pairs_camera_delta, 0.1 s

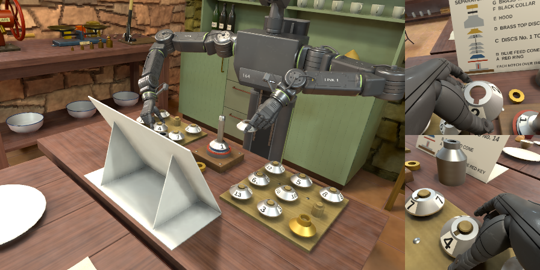R -189 -39 1277, 42 88 22, -38 39 -84, 58, tips 13 -9 104, 12 86 105, 6 36 62, -8 34 55, -18 33 50. L 153 -29 984, -54 64 55, 39 -39 83, 45, tips 12 -1 105, 12 -78 106, 5 -38 53, -8 -34 48, -18 -35 43. Base. Camera 1346, 8 -89 -45

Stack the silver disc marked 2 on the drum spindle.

R: position x=+0 y=+2 z=+1 rotation rx=+0.1 ry=+0.0 rz=+0.1 grip=+1 thumb thumb_x=+0 thumb_y=+0 thumb_z=+0 index index_x=+0 index_y=+1 index_z=+0 middle middle_x=+0 middle_y=+0 middle_z=+0 ring ring_x=+0 ring_y=+0 ring_z=+0 little little_x=+1 little_y=+0 little_z=-1 | L: position x=-49 y=-39 z=+38 rotation rx=+0.6 ry=-5.3 rz=-1.6 grip=-15 thumb thumb_x=+0 thumb_y=-11 thumb_z=+1 index index_x=+1 index_y=+12 index_z=+1 middle middle_x=+0 middle_y=+0 middle_z=+1 ring ring_x=+0 ring_y=+0 ring_z=+1 little little_x=+0 little_y=+0 little_z=+0 | base forward=+0 left=+0 turn_left=+0.0
